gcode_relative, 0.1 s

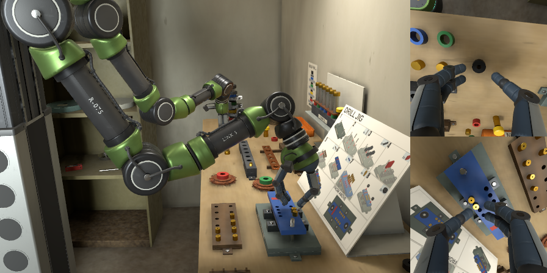R 603 -129 96, -10 3 -99, -86 50 10, 19, tips 0 -19 145, 12 18 146, -12 18 147. L 485 655 58, 1 0 -100, 4 100 0, 45, tips 0 32 145, 12 -31 147, -12 -31 147. Base. Camera 372 -987 531, 2 96 -29, 100 -3 -4

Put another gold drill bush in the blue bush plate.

T1 G91 G1 X-19.7 Y0.1 Z1.4 A0.1 B-0.4 C0.0 S19.8
T2 G91 G1 X0.0 Y0.0 Z0.0 A0.0 B0.0 C0.0 S46.0
